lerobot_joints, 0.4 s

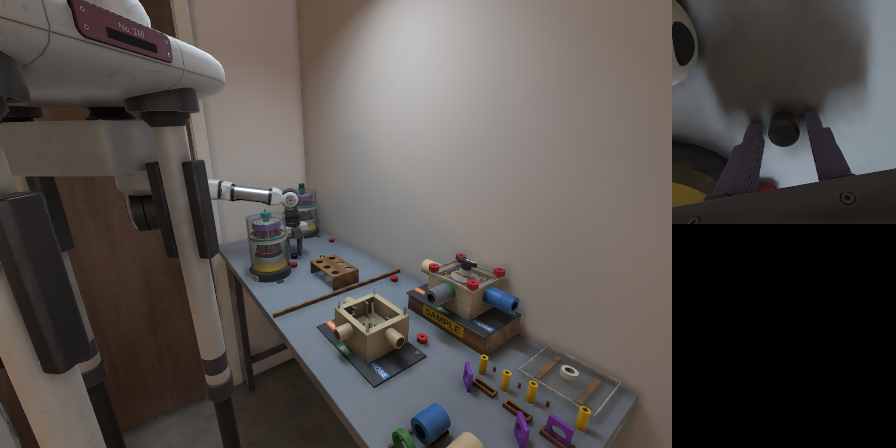R joints -32 88 101 103 95 79 67, 706 -167 19, 0 -1 -100, 65 -76 0, 37. Torso joints 672. Base. Camera -359 -486 491, 94 13 -31, 13 -99 -2
{"j1.pos": -31.9, "j2.pos": 87.6, "j3.pos": 101.2, "j4.pos": 103.3, "j5.pos": 94.9, "j6.pos": 79.3, "j7.pos": 67.3, "grip.pos": 34, "t1.pos": 672.2, "forward.pos": 0.0, "left.pos": 0.0, "turn_left.pos": 0.0}

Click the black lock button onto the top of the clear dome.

{"j1.pos": -31.9, "j2.pos": 87.6, "j3.pos": 101.2, "j4.pos": 103.3, "j5.pos": 94.9, "j6.pos": 79.3, "j7.pos": 67.3, "grip.pos": 3, "t1.pos": 672.2, "forward.pos": 0.0, "left.pos": 0.0, "turn_left.pos": 0.0}
